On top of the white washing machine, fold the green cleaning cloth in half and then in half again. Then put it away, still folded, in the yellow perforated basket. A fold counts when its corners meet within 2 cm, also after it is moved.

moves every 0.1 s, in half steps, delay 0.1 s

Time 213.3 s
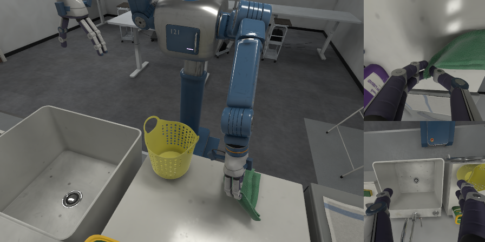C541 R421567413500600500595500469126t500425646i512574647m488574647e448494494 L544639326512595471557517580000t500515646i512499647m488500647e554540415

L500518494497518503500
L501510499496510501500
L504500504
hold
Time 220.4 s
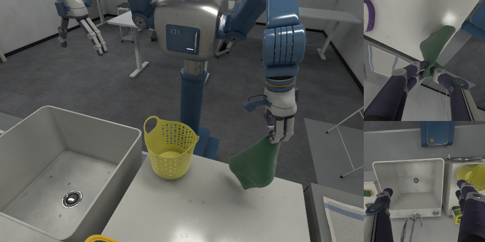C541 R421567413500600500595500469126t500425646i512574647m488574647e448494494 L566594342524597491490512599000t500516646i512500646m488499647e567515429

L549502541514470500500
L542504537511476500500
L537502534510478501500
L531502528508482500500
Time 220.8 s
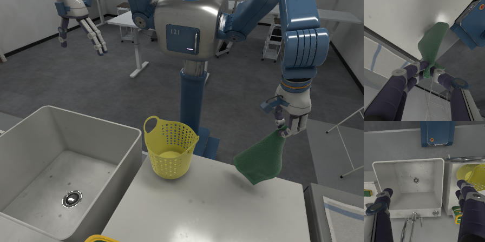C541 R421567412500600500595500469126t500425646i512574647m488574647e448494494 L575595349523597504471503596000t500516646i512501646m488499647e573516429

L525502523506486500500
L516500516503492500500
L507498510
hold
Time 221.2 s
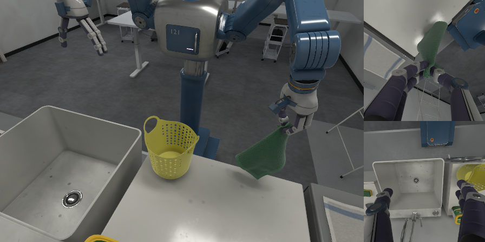C541 R421567413500600500595500469126t500425646i512574647m488574647e448494494 L578595352522597510463499593000t500516646i512501646m488499647e577516429

hold
hold
hold
hold
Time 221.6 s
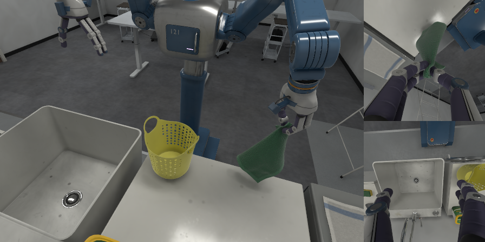C541 R421567413500600500595500469126t500425646i512574647m488574647e448494494 L578595352522597510463499593000t500516646i512501646m488499647e577516429

hold
hold
hold
hold
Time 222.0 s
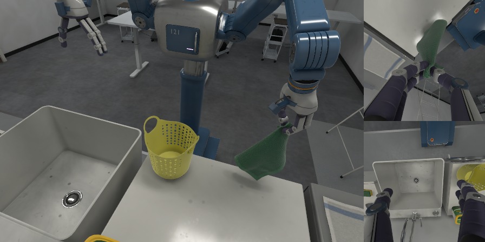C541 R421567413500600500595500469126t500425646i512574647m488574647e448494494 L578595352522597510463499593000t500516646i512501646m488499647e577516429

hold
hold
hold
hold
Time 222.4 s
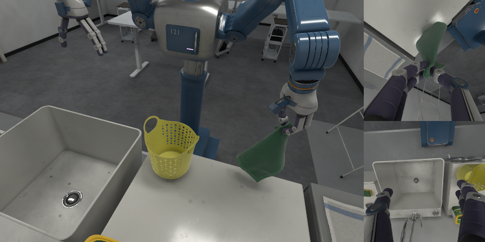C541 R421567413500600500595500469126t500425646i512574647m488574647e448494494 L578596352522597510463499593000t500516646i512501646m488499647e577516429

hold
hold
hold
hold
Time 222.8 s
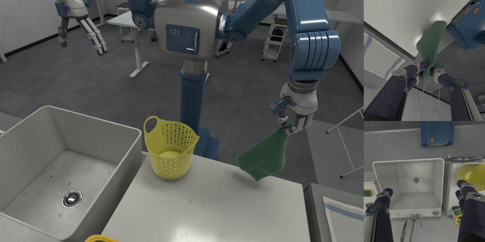C541 R421567413500600500595500469126t500425646i512574647m488574647e448494494 L578595352522597510463499593000t500516646i512501646m488499647e577516429

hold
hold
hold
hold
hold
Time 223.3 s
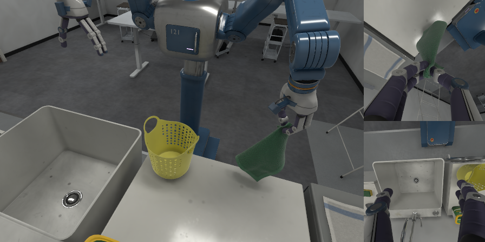C541 R421567413500600500595500469126t500425646i512574647m488574647e448494494 L578595352522597510463499593000t500516646i512501646m488499647e577516429

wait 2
L504500507
L497510500503498500500
L490520490
L480532480503502500500
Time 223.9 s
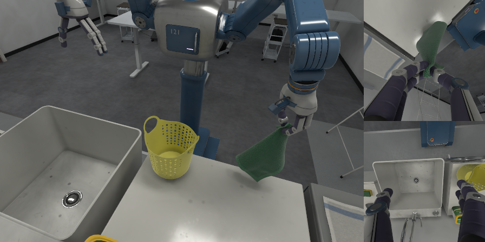C541 R421567413500600500595500469126t500425646i512574647m488574647e448494494 L578596351522597510463498593000t500516646i512501646m488499647e576518428

L475538475501506501500
L469544474497510500500
L466544477496514499500
L465546479494516497500
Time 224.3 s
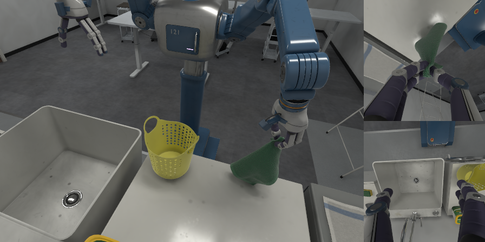C541 R421567412500600500595500469126t500425646i512574647m488574647e448494494 L572604345522597511467497594000t500516646i512501646m488499647e570525422

L463546477492520497500
L465546479490524499500
L468550482490530499500
L469550483489536497500
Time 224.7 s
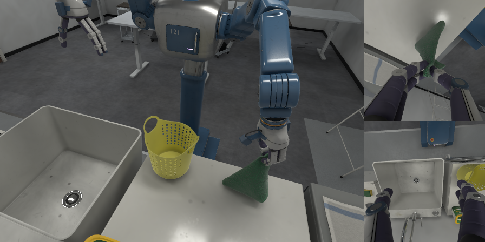C541 R421567413500600500595500469126t500425646i512574647m488574647e448494494 L564614338525597502481503598000t500516646i512500646m488499647e562532418

L469550483489538497500
L469546483487536499500
L470548482487536499500
L472546480487538499500
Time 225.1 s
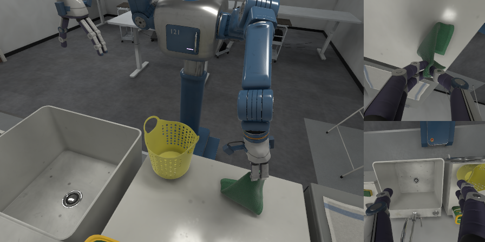C541 R421567413500600500595500469126t500425646i512574647m488574647e448494494 L557623332526596490504510599000t500515646i512500646m488500647e557535417

L473546482489536500500
L475544483492536503500
L477542483493536504500
L479538484493532504500
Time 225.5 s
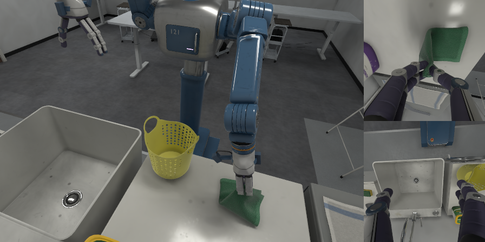C541 R421567413500600500595500469126t500425646i512574647m488574647e448494494 L550635325520595475533518593000t500515646i512500647m488500647e554540415

L483534491493528504500
L486530497494522503500
L493522501496518501500
L499514507
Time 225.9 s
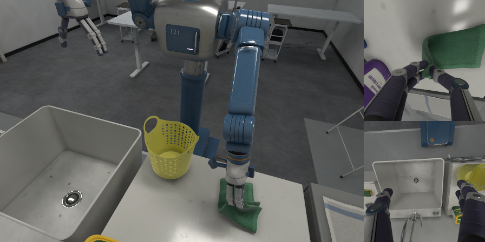C541 R421567412500600500595500469126t500425646i512574647m488574647e448494494 L545642320511594467551523583000t500515645i512500647m488500647e553545414

hold
hold
hold
L506506520
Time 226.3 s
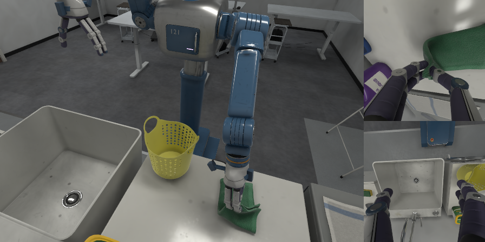C541 R421567413500600500595500469126t500425646i512574647m488574647e448494494 L544643318509593465554525580000t500515645i512500647m488500647e553547413

hold
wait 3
L504498513500506497500
L501488504496514499500
L500484497493518499500
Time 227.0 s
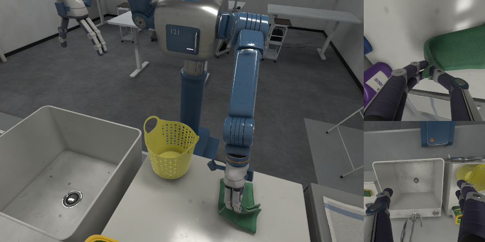C541 R421567413500600500595500469126t500425646i512574647m488574647e448494494 L543642318509593464554525580000t500515645i512500647m488500647e553546413

L501486493493518499500
L500490489493514499500
L500496489492510500500
L500504489490506501500
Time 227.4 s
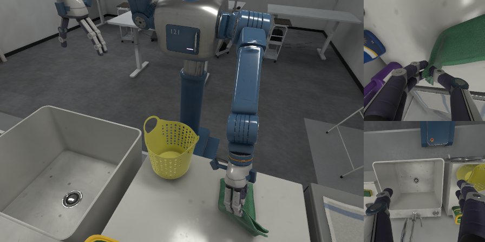C541 R421567413500600500595500469126t500425646i512574647m488574647e448494494 L542637312504590457565531570000t500515645i512500647m488500647e554546413

L501510490489504503500
L501524496489502503500
L503536503490498501500
L504540510493496501500
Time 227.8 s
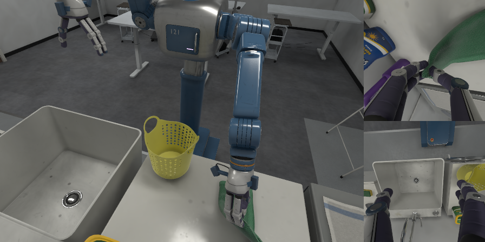C541 R421567413500600500595500469126t500425646i512574647m488574647e448494494 L541637305501585448566539564000t500515645i512500647m488500647e555550412

L504534516496498501500
L506528523
hold
hold
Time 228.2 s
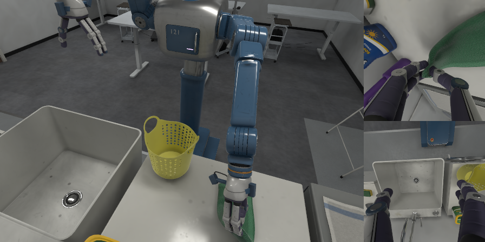C541 R421567412500600500595500469126t500425646i512574647m488574647e448494494 L540641302500582443565544562000t500515645i512500647m488500647e554554411

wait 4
L507520533
hold
hold
L508534531504494504500
